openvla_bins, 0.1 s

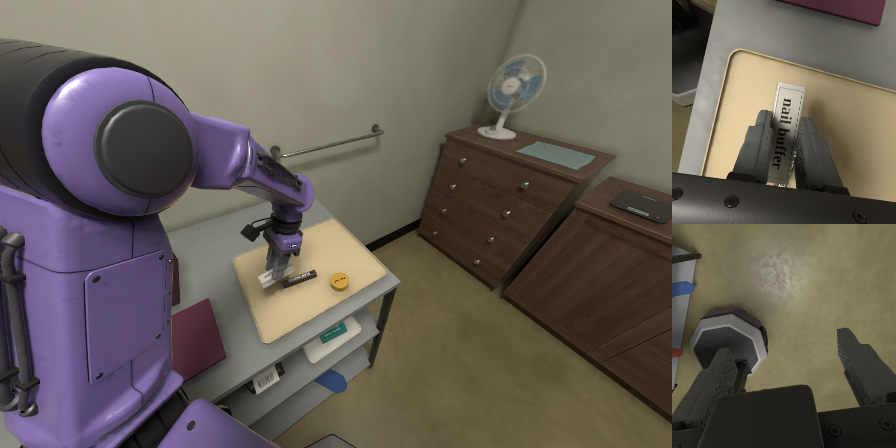R 606 142 286, 0 76 64, 92 26 -31, 94. L -154 115 564, -29 86 43, -61 -51 61, 24. Base. Camera 596, 0 -76 -65

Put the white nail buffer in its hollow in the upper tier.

128 128 128 128 128 128 255 109 128 127 128 129 129 53 128 128 128
